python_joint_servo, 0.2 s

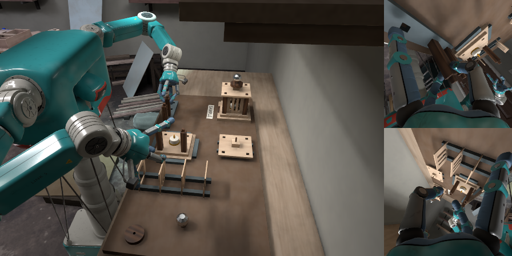R joints 7 82 10 124 103 -63 -103, 407 -336 227, 46 54 -70, -76 65 0, 28, tips 0 -21 123, 94 0 110, 0 20 123, -94 0 110. L joints 70 70 -77 120 115 -44 -137, 376 138 113, -7 -66 -74, 100 -9 -1, 13, tips 0 14 122, 90 0 113, 0 -13 122, -88 0 115. Torso joints 486. Camera 519 -827 671, -3 81 -59, 100 3 -1
right.servo_j([0.127, 1.434, 0.169, 2.171, 1.789, -1.104, -1.804])
right.gripper.move(0.028)
right.move_thumb(0.000, -0.021, 0.123)
right.move_index(0.094, 0.000, 0.110)
right.move_middle(0.000, 0.020, 0.123)
right.move_ring(-0.094, 0.000, 0.110)
left.servo_j([1.216, 1.225, -1.340, 2.086, 2.001, -0.767, -2.386])
left.gripper.move(0.013)
left.move_thumb(0.000, 0.014, 0.122)
left.move_index(0.090, 0.000, 0.113)
left.move_middle(0.000, -0.013, 0.122)
left.move_ring(-0.088, 0.000, 0.115)
torso.move(0.486)

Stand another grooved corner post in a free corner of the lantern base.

right.servo_j([0.125, 1.434, 0.170, 2.171, 1.789, -1.104, -1.805])
right.move_thumb(0.000, -0.022, 0.123)
right.move_index(0.096, 0.000, 0.108)
right.move_middle(0.000, 0.021, 0.123)
right.move_ring(-0.096, 0.000, 0.108)
left.servo_j([1.259, 1.250, -1.295, 2.103, 2.045, -0.816, -2.354])
left.gripper.move(0.000)
left.move_thumb(0.000, 0.001, 0.115)
left.move_index(0.084, 0.000, 0.117)
left.move_middle(0.000, 0.006, 0.112)
left.move_ring(-0.082, 0.000, 0.119)
